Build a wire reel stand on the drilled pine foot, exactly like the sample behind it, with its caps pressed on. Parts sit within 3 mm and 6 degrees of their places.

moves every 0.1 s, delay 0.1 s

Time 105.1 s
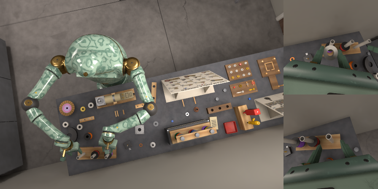C583 R385805182510584447402500482061e331748265 L443794187485574434402500522043e512758261

R492522536501521500500e498487506 L497508496
R491523539501522500500 L498503499
R491524539501522500500
R491525539501523501500
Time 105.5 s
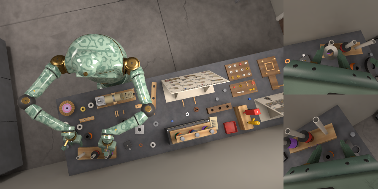C583 R381814197495584447401501511061e330743268 L441799184486574435402500522043e509761260

R491524539501523501500e508498497
R491523540501523500500e508504495
R491523539501522500500e506508494 L500499501
R493521533501518501500e505511493
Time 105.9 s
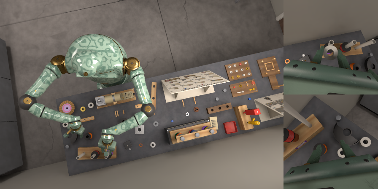C583 R377824214478585452410501544061e332742267 L441799184485574435402500522043e509761259

R496516525501514501500
R498510515500508500500
R499505506500503500500
hold
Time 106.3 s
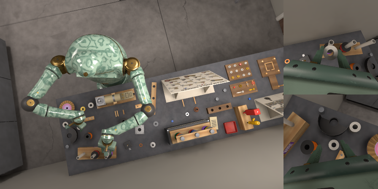C583 R375831224468585458421501561061e334745265 L441799184485574435402500522043e509761259

hold
hold
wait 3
L499500501
hold
